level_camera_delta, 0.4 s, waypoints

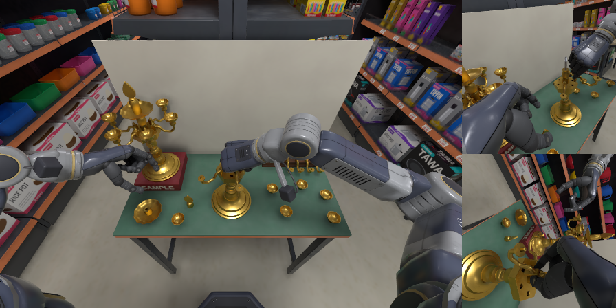R 11 422 333, -4 88 47, -100 0 -9, 1, tips 14 34 124, 16 56 125, 7 45 62, -10 43 56, -22 41 51. L -211 382 274, 52 85 -6, -40 18 -90, 32, tips 15 -14 124, 15 -79 125, 6 -43 74, -10 -40 66, -21 -39 59. Base. Head 0 47. Camera 674, 0 73 68, 100 0 0

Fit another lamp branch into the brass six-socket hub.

R492502505500501500499t504528488i506472485m500500500r500499500l501499501 L500500499500500500501t500500500i500500500m500500500l500500499 B500500500
